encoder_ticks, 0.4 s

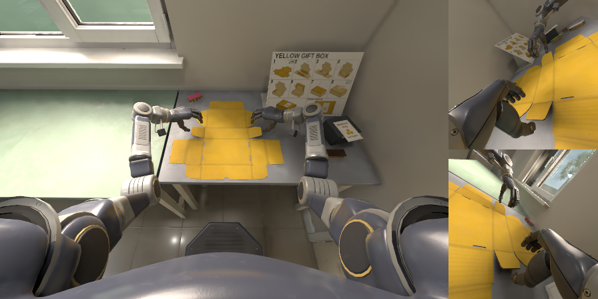R joints 22 39 -12 54 65 -78 -80, 606 -173 53, 17 33 -93, 44 82 37, 59, tips 16 11 124, 21 85 126, 4 86 125, -12 86 122, -26 82 111. L joints 14 38 -1 55 58 -79 -80, 609 147 53, 17 -33 -93, -43 82 -37, 60, tips 16 -11 124, 21 -85 126, 4 -86 125, -12 -86 122, -27 -85 110. Torso joints 578. Base. Head 0 58. Camera 103 0 645, 53 0 -85, 0 -100 0
2302,2489,1907,2666,2791,1163,1141,59,16,11,124,21,85,126,4,86,125,-12,86,122,-26,82,111,2202,2479,2039,2673,2710,1151,1138,60,16,-11,124,21,-85,126,4,-86,125,-12,-86,122,-27,-85,110,578,0,0,2048,2047,2709

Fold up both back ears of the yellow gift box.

2298,2484,1910,2636,2794,1181,1110,62,15,9,124,21,85,126,4,85,125,-12,86,122,-27,88,109,2200,2474,2041,2645,2714,1170,1109,62,15,-8,124,21,-85,126,4,-86,125,-12,-86,122,-27,-88,109,578,0,0,2048,2048,2709
